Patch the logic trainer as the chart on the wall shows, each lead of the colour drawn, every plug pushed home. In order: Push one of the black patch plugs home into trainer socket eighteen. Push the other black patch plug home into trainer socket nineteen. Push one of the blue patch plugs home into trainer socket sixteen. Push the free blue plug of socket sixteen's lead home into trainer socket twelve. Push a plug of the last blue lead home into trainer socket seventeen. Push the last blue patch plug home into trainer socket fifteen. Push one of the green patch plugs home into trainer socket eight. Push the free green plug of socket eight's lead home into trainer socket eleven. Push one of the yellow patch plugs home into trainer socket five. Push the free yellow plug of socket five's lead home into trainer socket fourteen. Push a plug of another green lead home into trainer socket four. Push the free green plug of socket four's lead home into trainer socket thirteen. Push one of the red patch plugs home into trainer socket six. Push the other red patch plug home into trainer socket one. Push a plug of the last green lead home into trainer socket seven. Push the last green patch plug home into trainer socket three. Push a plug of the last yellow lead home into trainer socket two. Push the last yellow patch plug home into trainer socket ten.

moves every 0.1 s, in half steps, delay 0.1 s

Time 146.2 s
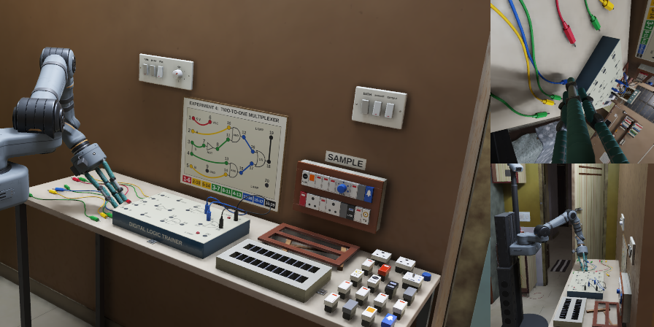C516 R408660658564576488554468578025e365551644

R506522499
R500520500
R500516500
hold
hold
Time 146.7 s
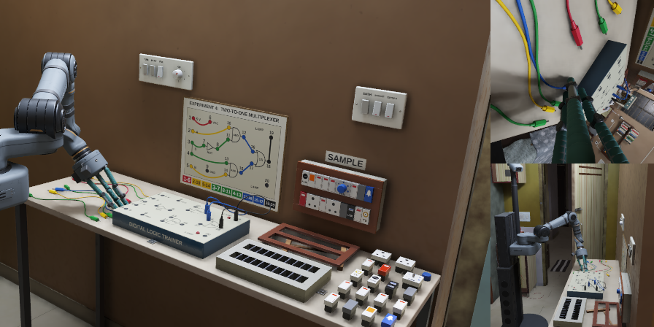C516 R409665658564576489551468579025e365554644

R500504500499500502490
R498504499500500500490
R498504499500500500490
R500504500500500500480
hold
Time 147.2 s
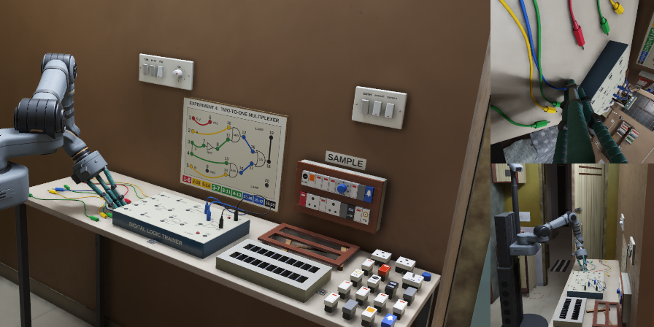C516 R409665657564576489551468579016e365555645

hold
R500492500
R502478501500500503500
R506464499504502505500
R511454496507506510500
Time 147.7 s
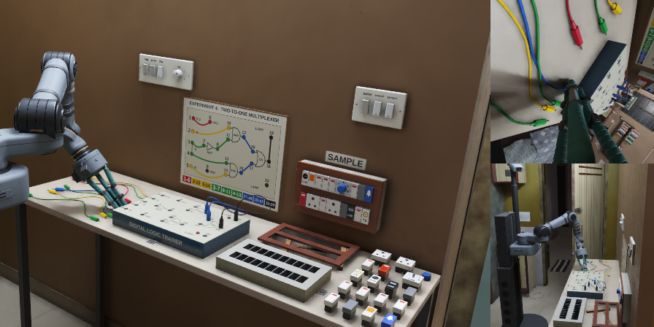C516 R409663658564576490551468579015e365552644

R515450494512512517500
R520448493516514525500
R523446492520516527500
R524444491520516527500
R522444491520516527500
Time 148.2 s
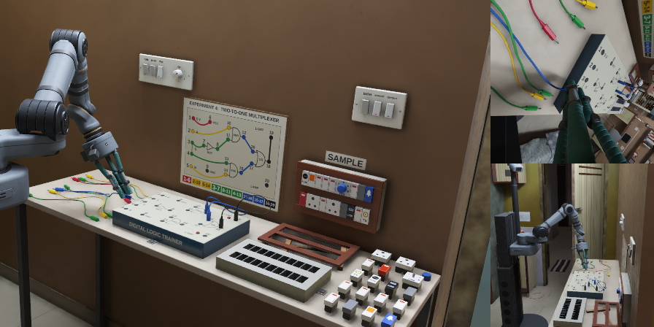C516 R414648656546589496567468568015e381530627

R519446492518516529500
R517446490518516529500
R517446490518516529500e543460422
R513444490520516527500e537468420
R510444487520516527500
